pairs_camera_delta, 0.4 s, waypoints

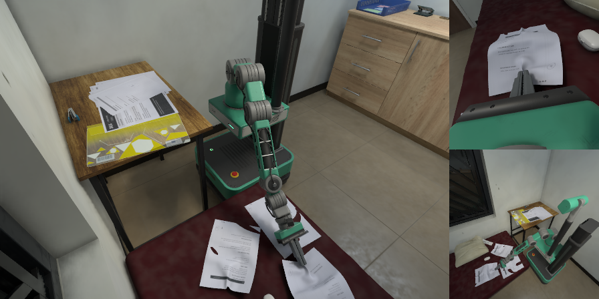R 308 448 1001, 36 92 -17, -90 30 -33, 2. Camera 1354, 0 -74 -68

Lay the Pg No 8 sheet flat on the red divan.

position x=+0 y=+1 z=+2 rotation rx=+0.4 ry=-0.1 rz=+0.1 grip=+40
